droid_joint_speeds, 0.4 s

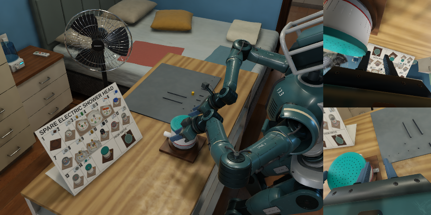R joints 100 -2 -101 103 -126 90 109, 458 86 939, 71 -2 -70, -3 -100 0, 38. L joints 117 70 -124 136 -136 63 80, 461 267 940, 72 2 -70, -2 100 1, 38. Torso joints 326. Base. Camera 77 1101 1802, 37 -70 -61, -88 -47 0

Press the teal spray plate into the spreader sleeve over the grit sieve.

[0.03, 0.02, 0.04, 0.03, 0.03, 0.03, -0.01, 0.64, 0.04, 0.04, 0.03, 0.01, 0.07, 0.02, -0.06, 0.64, 0.003, 0.000, 0.000, 0.000]
